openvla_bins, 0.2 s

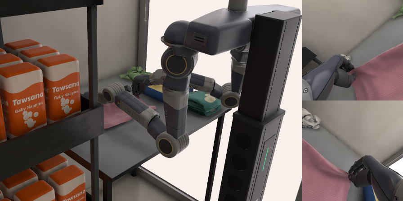R -70 -34 1676, -30 73 62, -67 -62 41, 0, tips 17 43 122, 22 57 126, 4 55 125, -13 51 121, -28 53 109. L -262 43 1497, -29 72 63, 62 64 -45, 0, tips 16 -44 121, 20 -58 124, 4 -58 124, -12 -55 122, -27 -57 109. Base. Camera 1560, 6 -90 -44

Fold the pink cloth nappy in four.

127 131 130 126 128 127 0 128 128 128 128 127 128 128 128 128 128 128 128 128 128 128 128 131 129 127 129 127 0 128 128 128 128 128 128 128 128 128 128 128 128 128 128 128 128 128 128
